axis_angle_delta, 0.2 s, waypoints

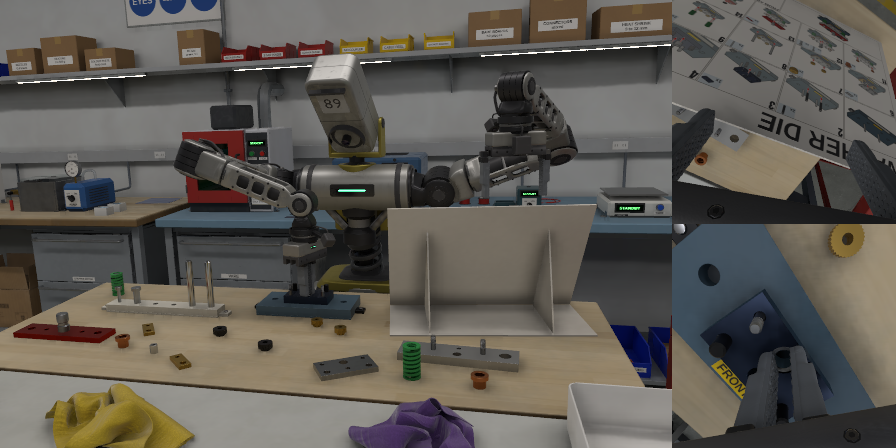R 309 -70 54, 1 0 -100, 94 -34 1, 12. L 334 396 294, 0 0 -100, -33 95 0, 110. Base. Camera 1572 344 467, -95 -25 -19, -25 97 -4

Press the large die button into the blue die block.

right position: 0.0 -0.1 -1.7; rotation: -0.15 0.96 0.24 0.5
left position: 0.1 0.0 0.0; rotation: 0.10 1.00 0.03 0.1
base: 0.0 0.0 0.0
